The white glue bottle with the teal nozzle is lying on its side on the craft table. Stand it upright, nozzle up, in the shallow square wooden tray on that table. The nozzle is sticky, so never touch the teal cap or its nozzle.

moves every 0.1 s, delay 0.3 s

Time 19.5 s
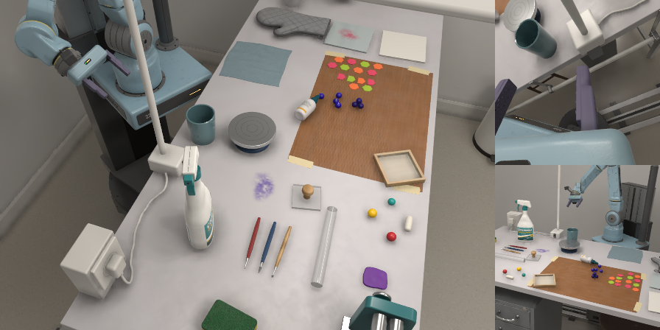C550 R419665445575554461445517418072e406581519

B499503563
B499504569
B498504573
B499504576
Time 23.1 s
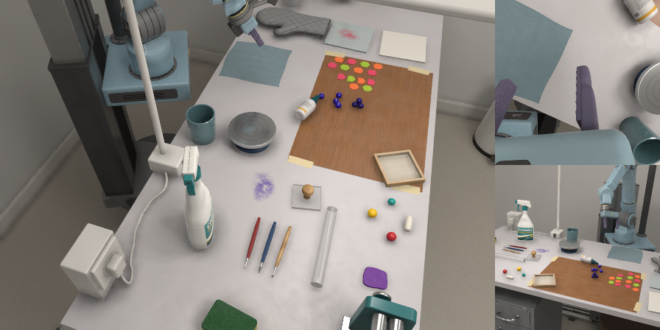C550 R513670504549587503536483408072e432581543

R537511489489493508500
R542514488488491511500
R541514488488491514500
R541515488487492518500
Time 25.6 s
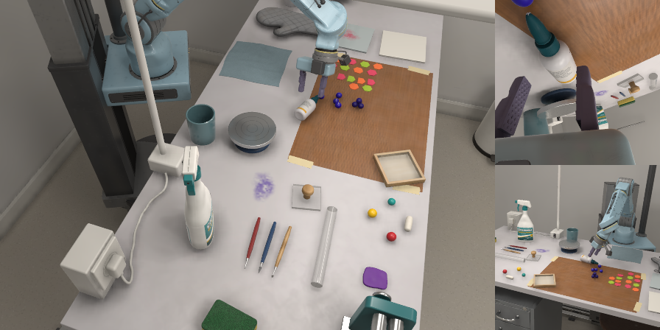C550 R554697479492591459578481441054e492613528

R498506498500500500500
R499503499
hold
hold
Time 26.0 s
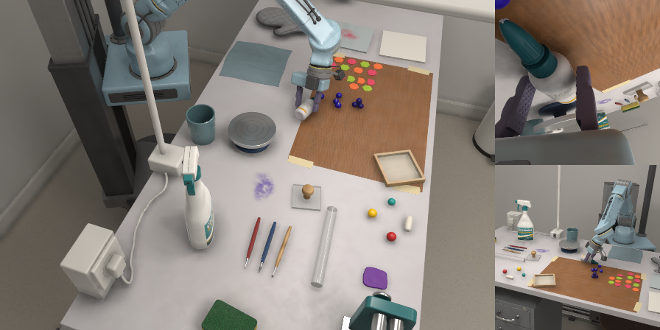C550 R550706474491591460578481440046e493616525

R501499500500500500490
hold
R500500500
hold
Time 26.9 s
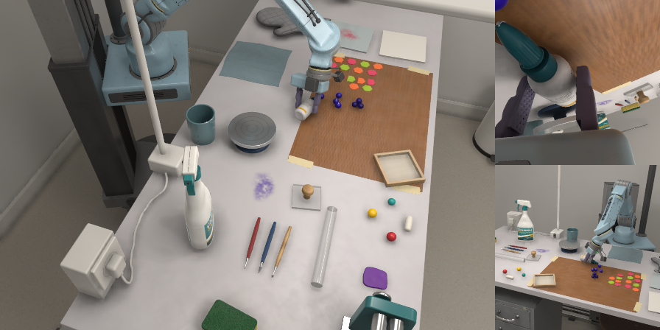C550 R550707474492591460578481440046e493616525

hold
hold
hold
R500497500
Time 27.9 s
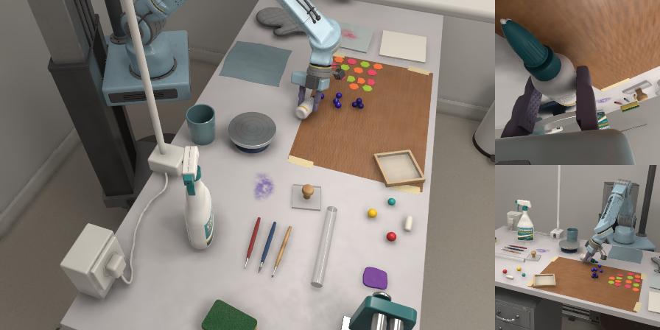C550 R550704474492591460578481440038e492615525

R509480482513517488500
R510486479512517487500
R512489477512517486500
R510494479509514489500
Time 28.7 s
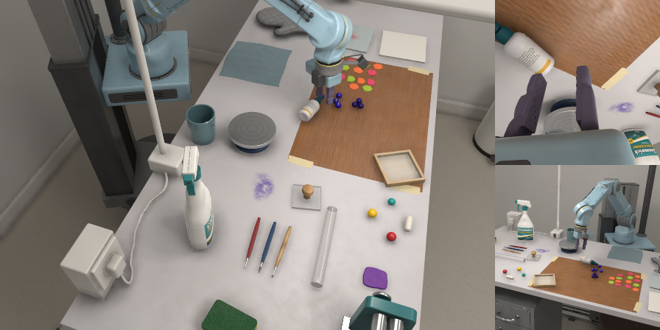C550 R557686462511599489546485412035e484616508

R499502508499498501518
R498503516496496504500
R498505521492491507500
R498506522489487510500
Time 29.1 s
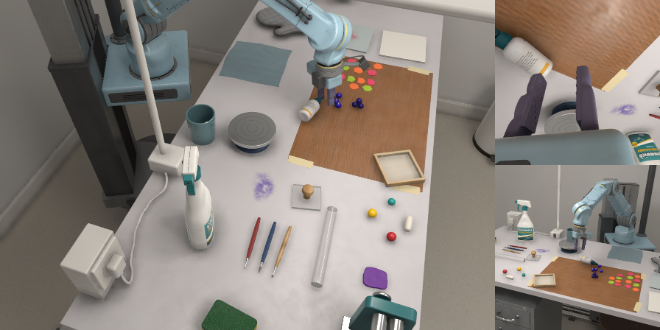C550 R557686460514599491542486411035e484616508

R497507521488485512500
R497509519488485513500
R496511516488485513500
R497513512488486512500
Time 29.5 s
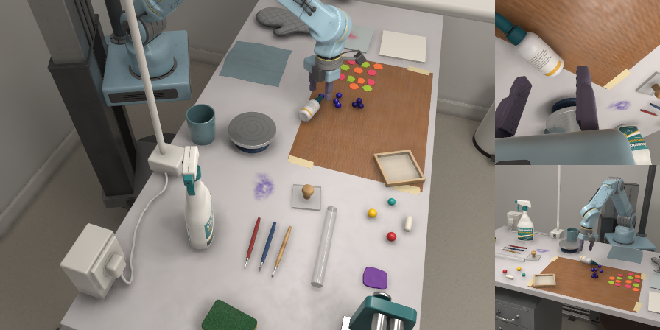C550 R556688468506598482555481419053e485612515

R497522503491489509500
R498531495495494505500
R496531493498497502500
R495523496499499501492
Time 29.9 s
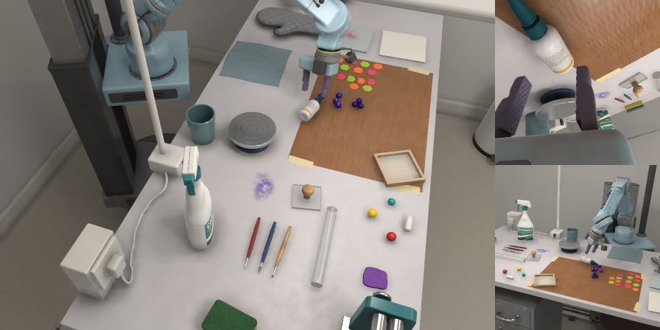C550 R555692475495594466573480434053e490612525

R496513497
R499508498500501500483e500503494
R499503499e499501495
hold
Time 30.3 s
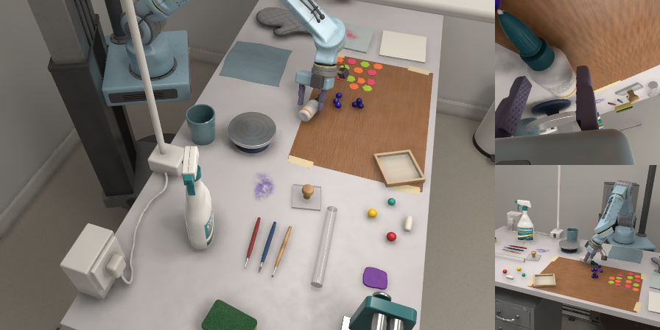C550 R554704474492591459580481443053e494617525

R500501500501500500497
hold
hold
R500498500
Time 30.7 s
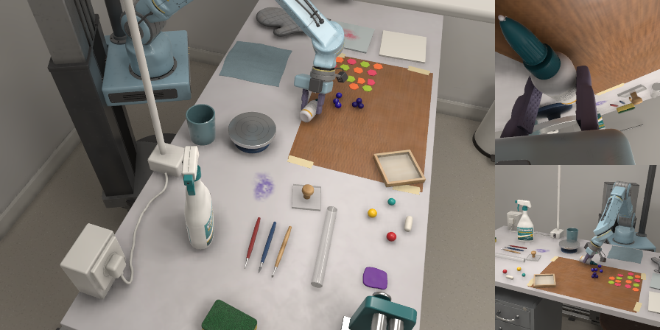C550 R553707473492591459579481442038e494617524

R500493500
R501484499501500499500
R503475498503501497500
R506469495509506493500
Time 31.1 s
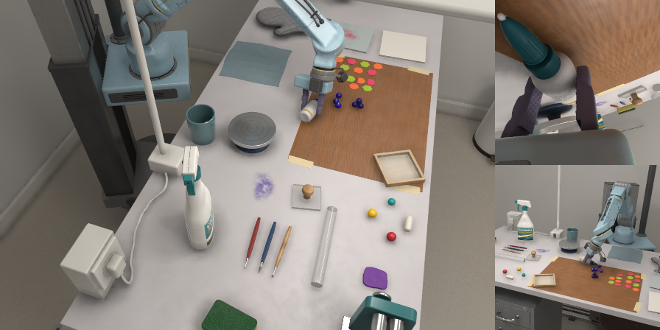C550 R553707473492591460579482442038e494617523

R509468492514512490500
R513474487516516488500
R516481485515517487500
R517487483513517486500
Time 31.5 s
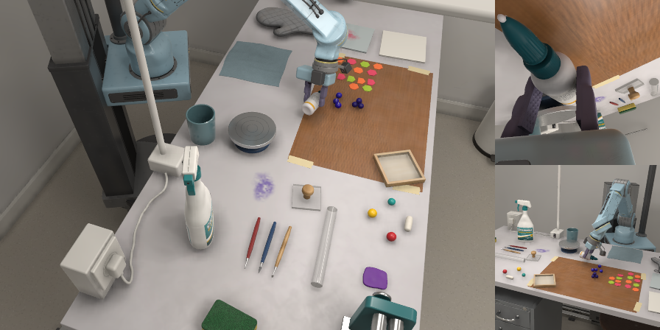C550 R554697472495594466576481438038e490614522

R519490481512518486500
R520493479512518485500
R522495478511518484500
R521496477509518482500
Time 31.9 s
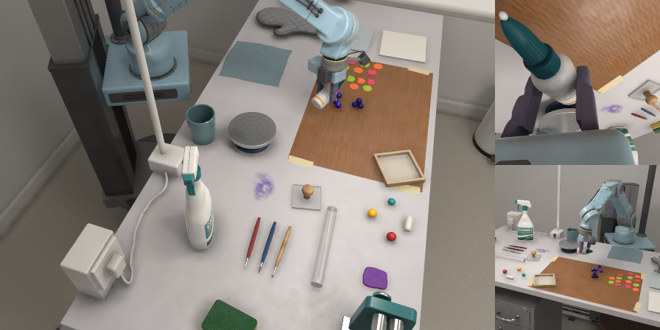C550 R560689467506599485558484420038e488617512

R522498477507517482500
R522498476507517481500
R523499475506517481500
R522500475504517480500
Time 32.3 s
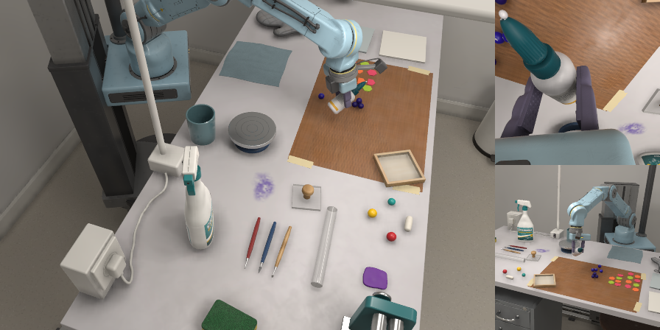C550 R570685457529596498528490404038e488624502

R522501475502517480500e494509486
R522502474501517480500
R522502473499517479500
R522503474497517480500
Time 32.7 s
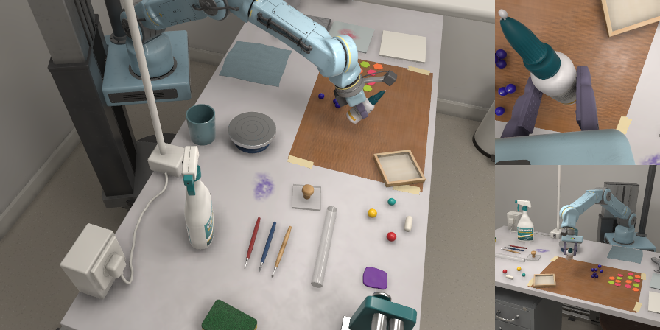C550 R579685446553584496500495400038e487629496

R521503474496517480500
R520506474495516480500
R518506474493515482500
R518508476493513486500
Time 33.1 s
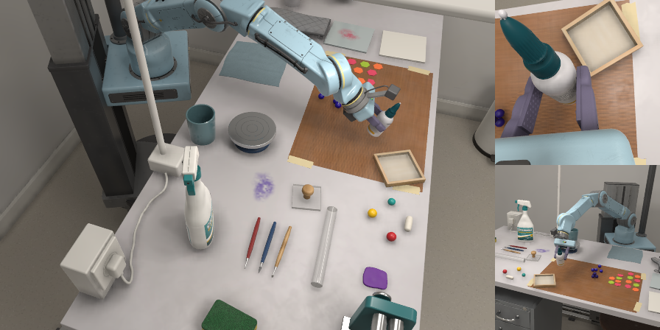C550 R589686435573565479474499404038e486634491

R517510480495509490500
R512509486497505494500
R507506492
R503501498499501499500
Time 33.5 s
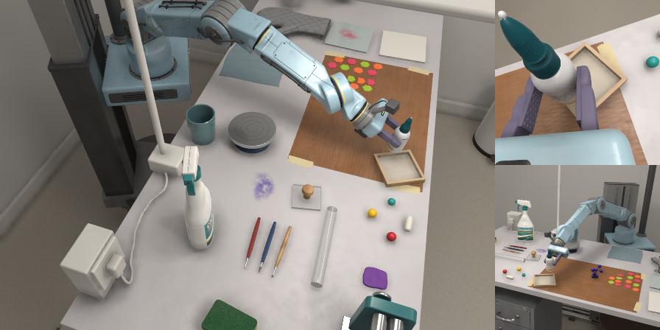C550 R597688424580544458453501412038e490645489

hold
hold
hold
R499507499
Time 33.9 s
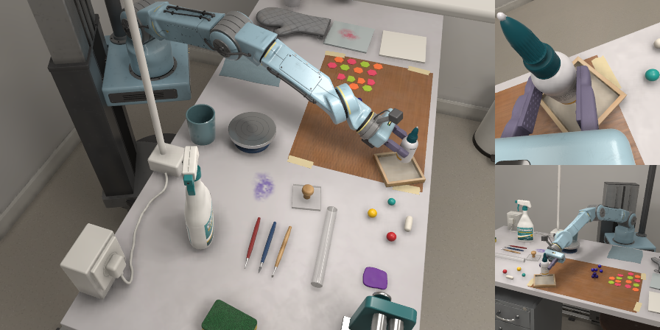C550 R600691419580538453449501414038e494653489

R498514498
R498518498500500501500
R498518499
R499515500
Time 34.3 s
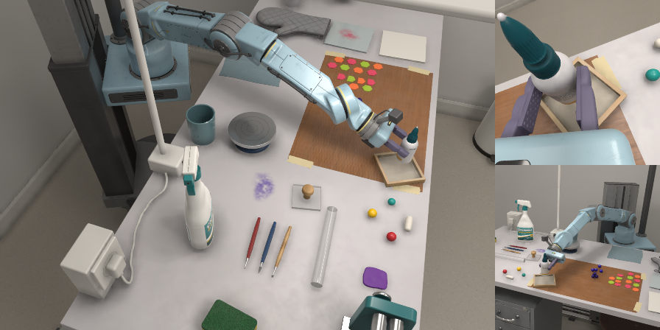C550 R600691419580538453449501414038e494653488

R500510500
R500505501
R500503500
R500501500
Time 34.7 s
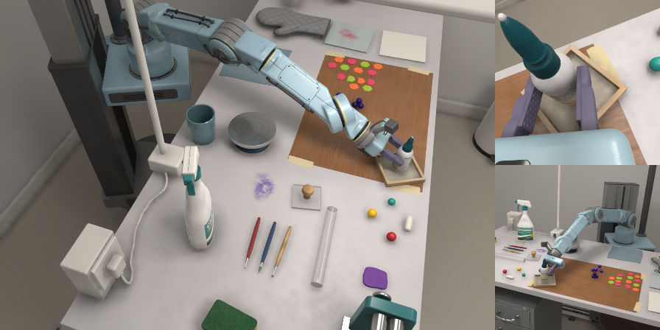C550 R599699419579538453449501414038e494657486

hold
R500501500500499500500
R500501500
hold
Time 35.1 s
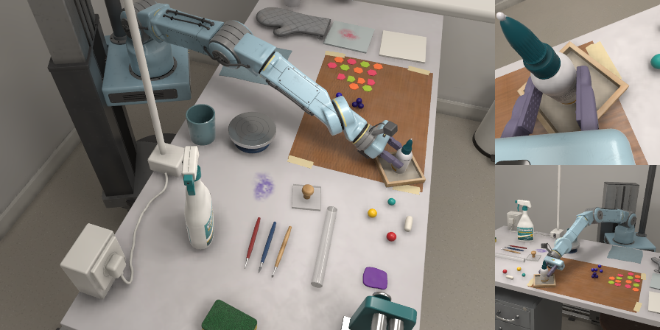C550 R599700419579538453449501414038e494658486

hold
R500501500500500500517
hold
hold
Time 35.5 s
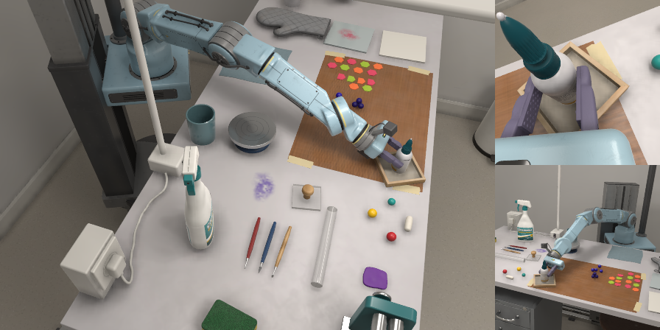C550 R600700419580538453449501414038e493658485

hold
R500499500500500500518
R498499500
R494498501
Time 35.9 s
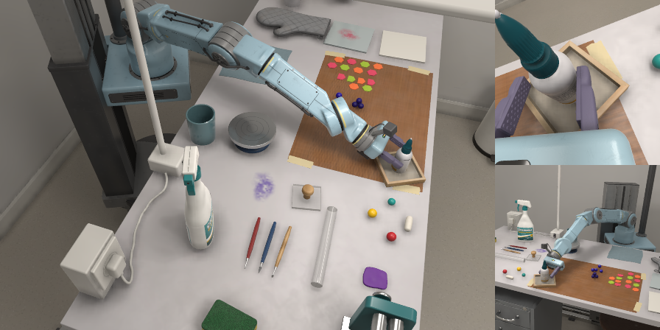C550 R600701419580538453449501414055e493658485

R486494503
R479489507
R471480513
R466474520
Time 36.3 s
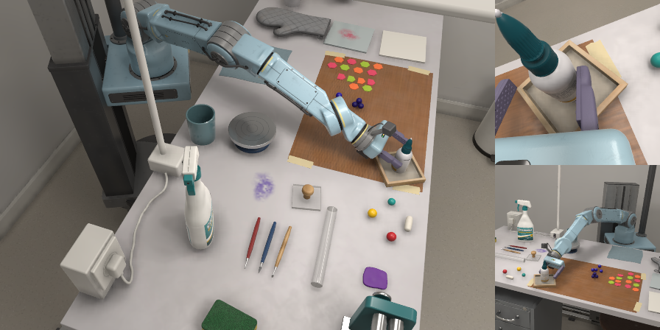C550 R598700419580538453449501414072e492657484

R466470521e469450504
R471470518e474455510
R479475512e481468509
R487482507e488481506
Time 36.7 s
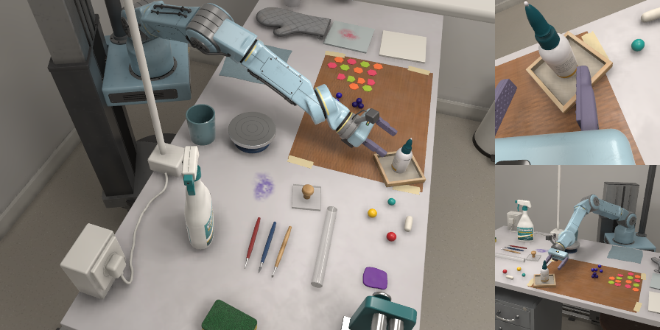C550 R587693424580538453449500414072e479640480

R495492503e495491503
Re499497501
hold
R500500500
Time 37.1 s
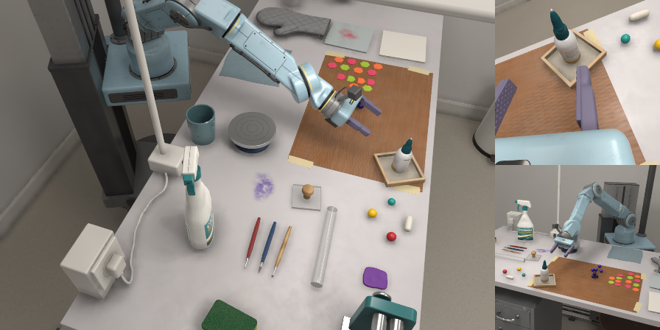C550 R577682430580538453449501414072e470626483

hold
hold
hold
hold
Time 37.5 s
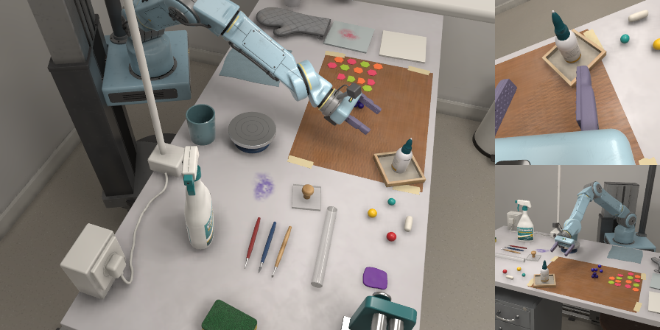C550 R577682430580538453449501414072e470625484

hold
hold
hold
hold
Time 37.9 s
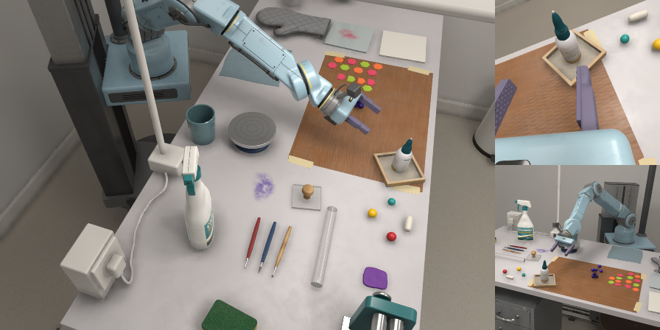C550 R577681430580538453449501414072e470625484

hold
hold
hold
hold
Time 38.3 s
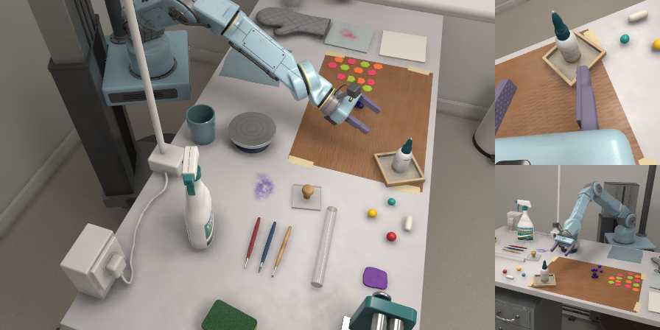C550 R577681430580538453449501414072e470625484

done
